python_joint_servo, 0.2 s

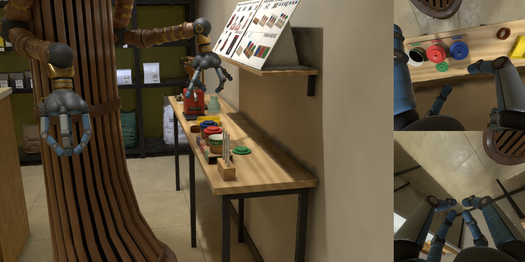R joints 8 -42 13 126 2 -70 -62, 256 -399 210, 21 -19 -96, 71 71 1, 25, tips 0 -22 179, 23 0 179, 0 23 179, -23 0 179. L joints -5 -32 21 130 5 -94 -25, 305 397 267, 7 13 -99, -97 23 -4, 59, tips 0 39 170, 146 0 158, 0 -40 170, -146 0 158. Torso joints 740. Base. Camera 1163 -1160 578, -50 82 -27, 86 51 -2
right.servo_j([0.134, -0.731, 0.224, 2.201, 0.028, -1.228, -1.073])
right.gripper.move(0.025)
right.move_thumb(0.000, -0.022, 0.179)
right.move_index(0.023, 0.000, 0.179)
right.move_middle(0.000, 0.023, 0.179)
right.move_ring(-0.023, 0.000, 0.179)
left.servo_j([-0.088, -0.553, 0.364, 2.266, 0.080, -1.643, -0.440])
left.gripper.move(0.059)
left.move_thumb(0.000, 0.039, 0.170)
left.move_index(0.146, 0.000, 0.158)
left.move_middle(0.000, -0.040, 0.170)
left.move_ring(-0.146, 0.000, 0.158)
torso.move(0.740)
base.move(0.000, 0.000, 0.000)

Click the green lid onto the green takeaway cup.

right.gripper.move(0.026)
right.move_index(0.024, 0.000, 0.179)
right.move_middle(0.000, 0.024, 0.179)
left.servo_j([-0.075, -0.513, 0.267, 2.212, -0.050, -1.563, -0.269])
